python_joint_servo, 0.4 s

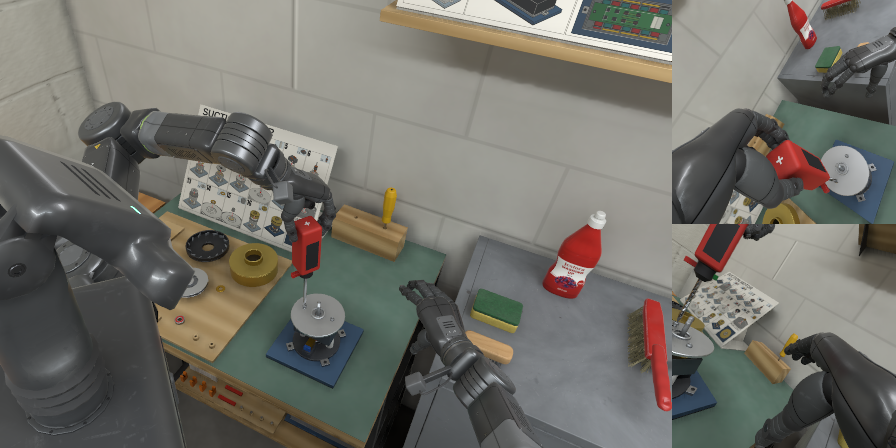R joints 90 9 -122 69 -136 -28 -127, 515 162 152, 5 65 -76, 17 74 64, 96, tips 15 -12 123, 21 106 124, 4 106 125, -13 107 122, -28 104 102. L joints 112 82 -83 138 79 -87 60, 353 301 317, 1 0 -100, -100 -8 -1, 36, tips 16 -18 124, 23 -69 125, 6 -68 125, -10 -43 55, -22 -42 50. Torso joints 317. Base. Camera 94 -280 868, 36 67 -64, 90 -42 7
right.servo_j([1.575, 0.159, -2.122, 1.211, -2.372, -0.491, -2.225])
right.gripper.move(0.096)
right.move_thumb(0.015, -0.012, 0.123)
right.move_index(0.021, 0.106, 0.124)
right.move_middle(0.004, 0.106, 0.125)
right.move_ring(-0.013, 0.107, 0.122)
right.move_little(-0.028, 0.104, 0.102)
left.servo_j([1.947, 1.422, -1.449, 2.401, 1.378, -1.524, 1.043])
left.gripper.move(0.036)
left.move_thumb(0.016, -0.018, 0.124)
left.move_index(0.023, -0.069, 0.125)
left.move_middle(0.006, -0.068, 0.125)
left.move_ring(-0.010, -0.043, 0.055)
left.move_little(-0.022, -0.042, 0.050)
torso.move(0.317)
base.move(0.000, 0.000, 0.000)

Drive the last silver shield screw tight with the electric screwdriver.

right.servo_j([1.575, 0.157, -2.123, 1.207, -2.372, -0.492, -2.223])
left.servo_j([1.924, 1.433, -1.461, 2.412, 1.351, -1.502, 1.049])
left.gripper.move(0.021)
left.move_thumb(0.019, -0.061, 0.108)
left.move_index(0.022, -0.051, 0.119)
left.move_middle(0.006, -0.048, 0.116)
